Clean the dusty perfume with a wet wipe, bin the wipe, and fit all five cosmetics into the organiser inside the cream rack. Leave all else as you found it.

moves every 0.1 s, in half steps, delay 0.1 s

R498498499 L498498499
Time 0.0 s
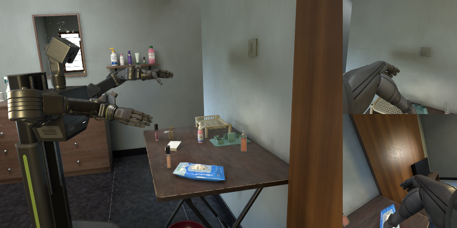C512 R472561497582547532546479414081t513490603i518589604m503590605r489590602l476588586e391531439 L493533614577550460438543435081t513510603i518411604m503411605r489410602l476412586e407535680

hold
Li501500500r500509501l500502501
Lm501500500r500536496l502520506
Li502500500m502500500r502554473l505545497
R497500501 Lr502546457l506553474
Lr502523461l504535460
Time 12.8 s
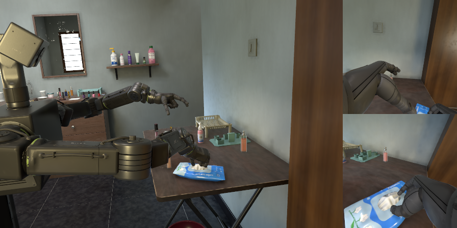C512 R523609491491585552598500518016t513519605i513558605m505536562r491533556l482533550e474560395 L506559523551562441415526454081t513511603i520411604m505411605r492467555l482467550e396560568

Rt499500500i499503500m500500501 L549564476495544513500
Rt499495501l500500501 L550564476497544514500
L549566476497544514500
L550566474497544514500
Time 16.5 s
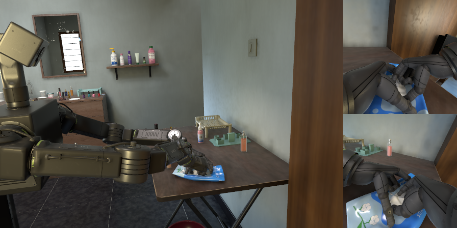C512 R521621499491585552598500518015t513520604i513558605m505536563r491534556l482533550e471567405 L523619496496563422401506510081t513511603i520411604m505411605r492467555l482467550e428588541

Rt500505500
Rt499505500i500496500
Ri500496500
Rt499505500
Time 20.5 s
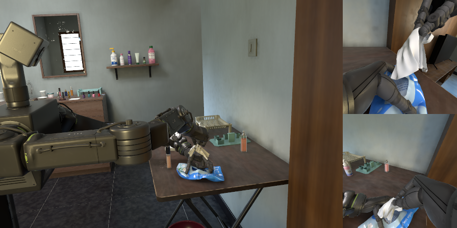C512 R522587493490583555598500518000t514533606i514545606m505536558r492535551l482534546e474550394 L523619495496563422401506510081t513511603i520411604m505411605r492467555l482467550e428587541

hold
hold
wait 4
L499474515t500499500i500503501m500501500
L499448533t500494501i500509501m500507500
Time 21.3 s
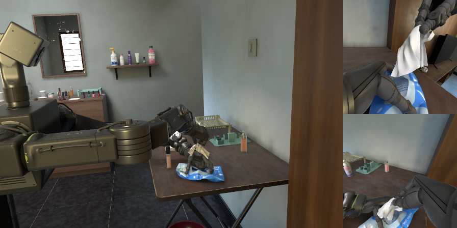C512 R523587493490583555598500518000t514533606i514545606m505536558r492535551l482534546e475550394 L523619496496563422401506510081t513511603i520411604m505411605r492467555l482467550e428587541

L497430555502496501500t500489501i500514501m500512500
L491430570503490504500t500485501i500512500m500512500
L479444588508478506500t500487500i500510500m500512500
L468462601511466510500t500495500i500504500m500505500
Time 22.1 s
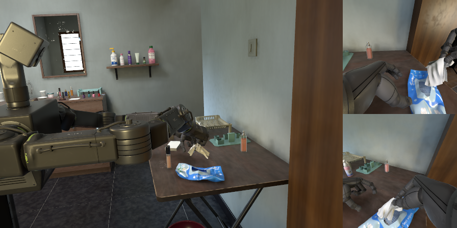C512 R522587493490583555598500518000t514533606i514545606m505536558r492535551l482534546e475550394 L517604523510569428401499484050t513492605i520430605m505428605r492467555l482467550e415575558

L461480606513458514500t500506500i500498500
L461480606513458514500r500500501l500500501
L461480606513458514500
L461480606514458512500
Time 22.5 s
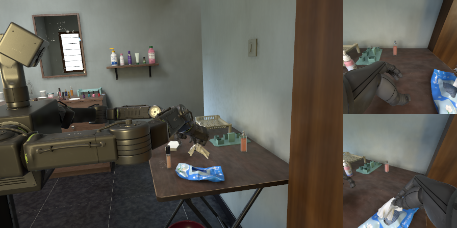C512 R523587493490583555598500518000t514533606i514545606m505536558r492535551l482534546e474550394 L511601543522576438409493459046t513489604i520431605m505430605r492466555l482467550e404567564

L463478607514456512500
L463478607514456512500
L463478607513456514500
L463480607513458514500
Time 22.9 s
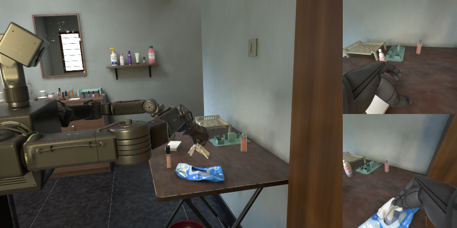C512 R523587493490583555598500518000t514533606i514545606m505536558r492535551l482534546e474550394 L505598564531582452424491435049t513491604i520430605m505430605r492466555l482467550e397562567

L464480605513458514500
L464480605515458515500e499482502
L464480605515456515500
L463480607515456515500
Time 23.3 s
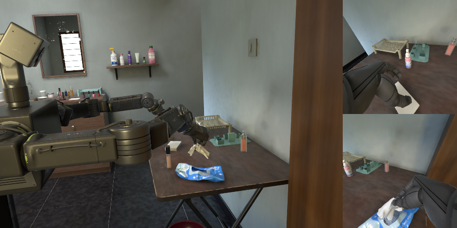C512 R523587493490583555598500518000t514533606i514545606m505536558r492535551l482534546e474550394 L498595584534588467445491417049t513491604i520430605m505430605r492466555l482467550e395559568

L464480605513456514500
L464482605513458514500
L468490605514458512500
L475504597514458512500
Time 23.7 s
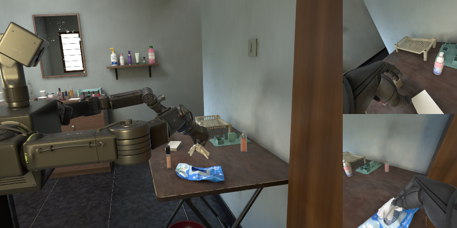C512 R523587493490583555598500518000t514533606i514545606m505536558r492535551l482534546e474550394 L492592604534593484470494405049t513491604i520430605m505430605r492466555l482467550e396557568

L488530571512468511500
L502550539508482506500
L508544515504492505500
hold
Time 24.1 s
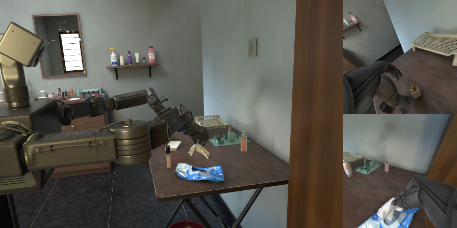C512 R523587493490583555598500518000t514533606i514545606m505536558r492535551l482534546e474550394 L489596619530595496490499401049t513491604i520430605m505430605r492466555l482467550e403559566

hold
hold
hold
hold
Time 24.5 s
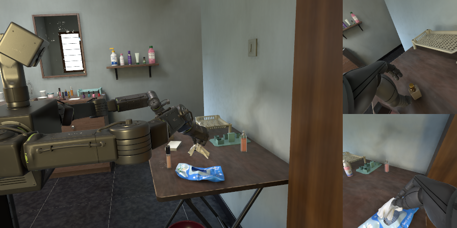C512 R523587493490583555598500518000t514533606i514545606m505536558r492535551l482534546e475550394 L490599620529596497491500400049t513491604i520430605m505430605r492466555l482467550e405560565

hold
L505516496t500494500i500505500m500505500
L512534495500502500500
L516548495t500494500m500505500
L516552495t500496500i500505500m500505500
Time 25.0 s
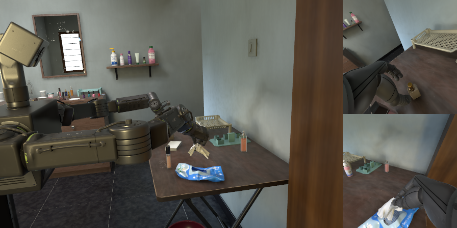C512 R522587493490583555598500518000t514533606i514545606m505536558r492535551l482534546e474550394 L491602619529596497491500400042t513488604i520433605m505433605r492466555l482467550e406561564

L516552495501502498500t500496500i500505500m500505500
L514548494i500505500m500505500
L509530496t500496500i500505500m500505500
Lt500496500i500505500m500505500
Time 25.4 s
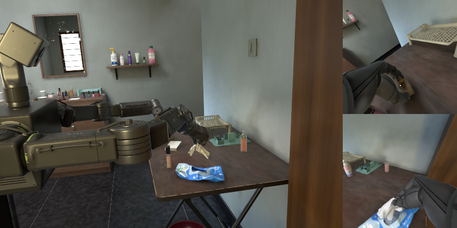C512 R523587493490583555598500518000t514533606i514545606m505536558r492535551l482534546e474550394 L494611619529596497489500401032t513483604i520439605m505439605r492466555l482467550e410565562

Lt500496500i500505500m500505500
L499498497t500496500i500505500m500505500
Lt499496500i500505500m500505500
Lt499496500i500505500m500505500
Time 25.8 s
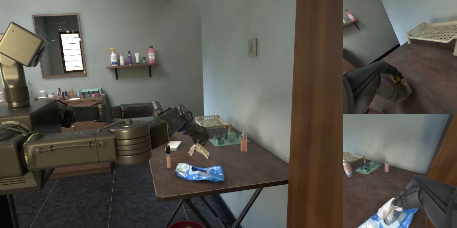C512 R523587493490583555598500518000t514533606i514545606m505536558r492535551l482534546e475550394 L495613619529596497489500401022t513479604i520445605m505445605r492466555l482467550e411566562

Lt500496500i500506500m500505500
L497492496t500501500i500506500m500500499
L497468496t501493498i500503499m500503498l500500499
L497440496t501485496i499505498m500506497r500500498l500500498e499470506
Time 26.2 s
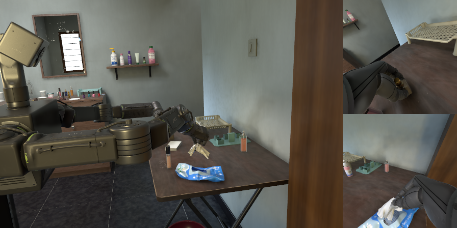C512 R523587493490583555598500518000t514533606i514545606m505536558r492535551l482534546e474550394 L495613619529596497489500401017t512478605i520449606m505448606r492466555l482467550e412566562

L497406496t502479493i499506496m500508496e503462508
L497384496t502481494i498508497m499508497r500500497l501500498e506456505
L497372496i498509496m499510496l501499498
L497372496r500500498
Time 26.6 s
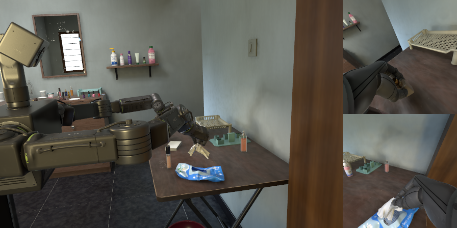C512 R523587493490583555598500518000t514533606i514545606m505536558r492535551l482534546e475550394 L495599619529596497489500401014t513475604i520449605m506449605r492466553l482467548e410560563

L497386496r500500498l500500498
L497408496
L499442497i499509497r500500498l500500498
hold
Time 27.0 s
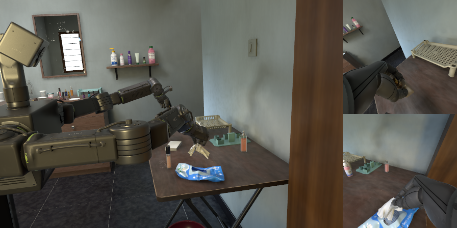C512 R523587493490583555598500518000t514533606i514545606m505536558r492535551l482534546e475550394 L495579619529596497489500401014t513476604i519449605m505449605r492466551l482467546e412553563

Lt501482494r500500498l500499498
L497496496
L497496496
R497494496 Lr500499499l500499499
R498472490
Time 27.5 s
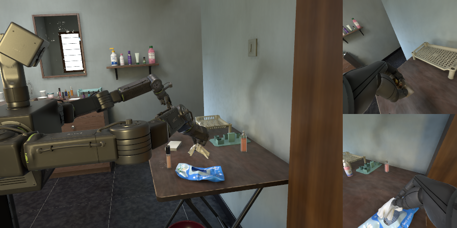C512 R523587493490583555598500518000t514533606i514545606m505536558r492535551l482534546e474550394 L495576619529596497489500401014t513476604i519449605m505449605r492466549l482466544e413551562

R500444482
R502414474e498458483
R503392468e496446482 Lr499499499
R504380466e493444483
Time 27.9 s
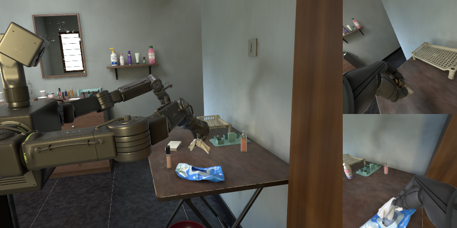C512 R523579491490583555598500518000t514533606i514545606m505536558r492535551l482534546e474546392 L495576619529596497489500401014t513476604i519449605m505449605r492465548l482465543e413551562

R504380466e491446486
R502394470e492454494
R502412474e491464495
R500446482
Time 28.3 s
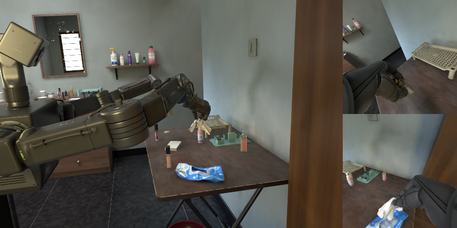C512 R524558485490583555598500518000t514533606i514545606m505536558r492535551l482534546e473536389 L495576619529596497489500401014t513476604i519449605m505449605r491465547l482465543e413551562

hold
hold
hold
hold
hold
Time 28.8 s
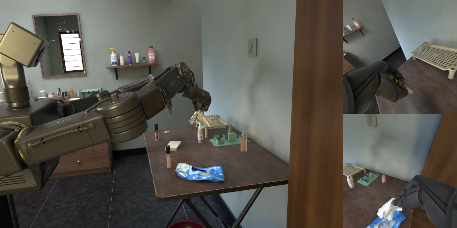C512 R524552484490583555598500518000t514533606i514545606m505536558r492535551l482534546e472533388 L495576619529596497489500401014t513476604i519449605m505449605r491465547l482465543e413551562

Lt500482494r500499500
B500501500
B501504500
R498498499 B502510500
B503517500
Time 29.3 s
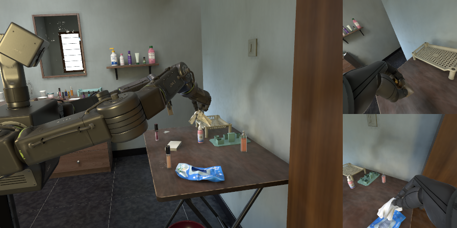C512 R524551484490583555598500518000t514533606i514545606m505536558r492535551l482534546e472533389 L495575620529596497489500401014t512476604i519449605m505449605r491464547l482465543e413551563

B504523500
B505528500
B505534500
B506539499
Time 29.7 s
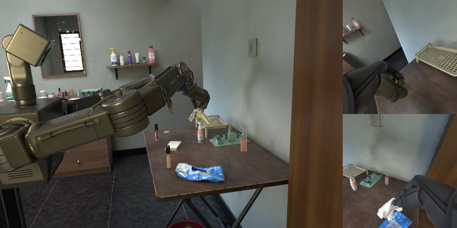C512 R524552496490583555598500518000t514533606i514545606m505536558r492535551l482534546e472533399 L495576631529596497489500401014t512476604i519449605m505449605r491464547l482465543e413551572

B507544499
B508548500
B509552500
B510556500
